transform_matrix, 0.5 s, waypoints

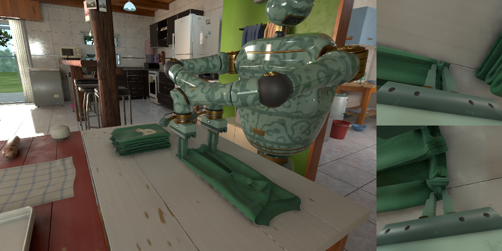R 373 -51 17, 0 0 -100, -8 -100 0, 16. L 506 -66 17, 0 0 -100, -7 -100 0, 15. Base. Camera 898 533 338, -55 -79 -29, -82 57 2
right matrix: 0.997 -0.082 0.003 0.373 -0.082 -0.997 -0.001 -0.051 0.003 0.001 -1.000 0.017; gripper: 0.016
left matrix: 0.998 -0.065 -0.004 0.506 -0.065 -0.998 -0.004 -0.066 -0.004 0.004 -1.000 0.017; gripper: 0.015
base: 0.000 0.000 0.000

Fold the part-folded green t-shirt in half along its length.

right matrix: 0.997 -0.082 -0.006 0.374 -0.082 -0.997 -0.001 -0.046 -0.006 0.001 -1.000 0.015; gripper: 0.004
left matrix: 0.998 -0.065 -0.002 0.507 -0.065 -0.998 0.003 -0.061 -0.002 -0.003 -1.000 0.015; gripper: 0.003
